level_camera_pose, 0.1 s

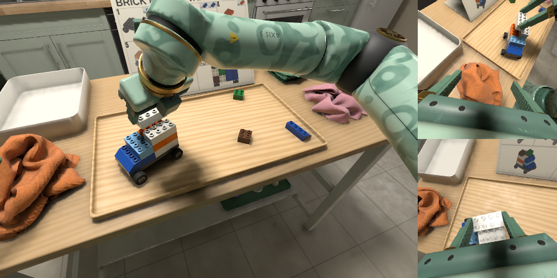R -125 252 335, -41 81 42, 71 0 70, 62. L -364 231 223, 44 79 44, 70 1 -71, 110. Base. Head -21 45. Camera 380, 0 71 70, 100 0 0
R469563334459581542571500570062 L409558306544579544570501429110 B500500500 E500500

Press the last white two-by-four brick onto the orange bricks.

R468566335459581542571500570048 E500501
